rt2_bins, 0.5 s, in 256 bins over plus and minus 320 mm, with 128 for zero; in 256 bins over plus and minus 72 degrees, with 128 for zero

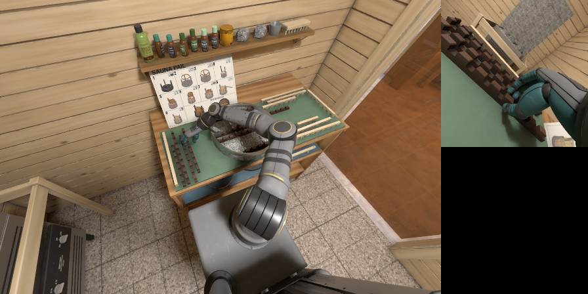R 503 98 36, 0 29 -96, -1 96 29, 19, tips 12 24 104, 20 55 105, 5 55 105. Base. Head -22 56. Camera 6 132 718, 51 -21 -83, -37 -93 0

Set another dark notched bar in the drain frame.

0 128 128 128 128 128 128 226 128 130 128 128 126 128 128 126 128 128 128 128 128 128
